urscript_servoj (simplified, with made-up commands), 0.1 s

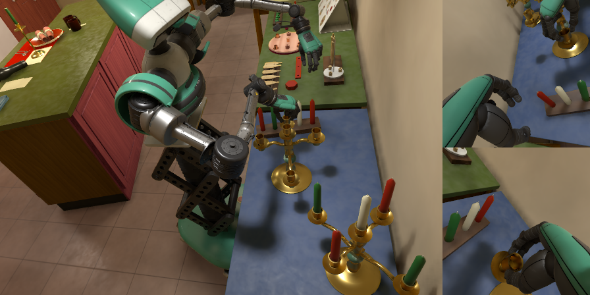R joints 72 26 -91 116 34 -75 71, 399 65 203, 2 2 -100, 91 41 2, 23, tips 14 26 124, 24 63 125, 6 63 125, -10 43 56, -22 42 51. L joints 100 75 -104 97 118 -55 -49, 478 306 275, 0 0 -100, -50 86 0, 42, tips 16 -18 124, 23 -75 125, 6 -75 125, -10 -40 66, -21 -39 60. Torso joints 341. Base. Camera 503 -862 1022, -29 65 -70, 96 20 -22
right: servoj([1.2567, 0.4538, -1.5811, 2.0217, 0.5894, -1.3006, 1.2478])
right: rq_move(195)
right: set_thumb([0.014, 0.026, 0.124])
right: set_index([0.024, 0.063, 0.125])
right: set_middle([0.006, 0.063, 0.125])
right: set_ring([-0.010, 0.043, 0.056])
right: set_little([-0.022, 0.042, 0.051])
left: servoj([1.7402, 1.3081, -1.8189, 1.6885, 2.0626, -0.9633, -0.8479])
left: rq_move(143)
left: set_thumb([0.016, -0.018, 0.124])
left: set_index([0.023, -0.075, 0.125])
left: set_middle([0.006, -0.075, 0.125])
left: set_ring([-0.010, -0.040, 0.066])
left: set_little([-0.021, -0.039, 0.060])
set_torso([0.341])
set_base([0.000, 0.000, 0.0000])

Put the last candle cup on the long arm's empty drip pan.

right: servoj([1.1944, 0.2978, -1.5521, 1.9444, 0.4951, -1.6645, 1.6329])
right: rq_move(234)
right: set_thumb([0.014, 0.040, 0.121])
right: set_index([0.023, 0.057, 0.123])
right: set_middle([0.006, 0.055, 0.121])
right: set_ring([-0.011, 0.042, 0.056])
right: set_little([-0.021, 0.042, 0.051])
left: servoj([1.7381, 1.3055, -1.8199, 1.6858, 2.0633, -0.9616, -0.8492])
left: set_index([0.023, -0.076, 0.125])
left: set_ring([-0.010, -0.041, 0.065])
set_base([0.000, 0.000, -0.0001])
